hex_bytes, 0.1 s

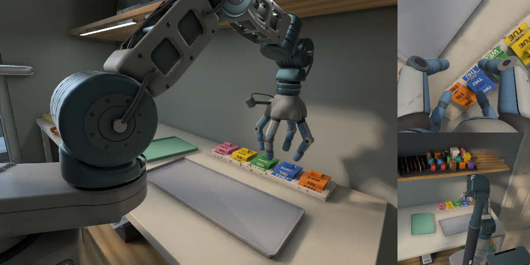R 241 207 562, 1 100 0, 72 -1 70, 81, tips 0 -50 157, 50 0 157, 0 50 157, -50 0 157. Base. Camera 1102, 1 28 96, 100 -5 0

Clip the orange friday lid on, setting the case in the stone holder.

8008008008008008007E4800800800800800800800800800800800800800800800
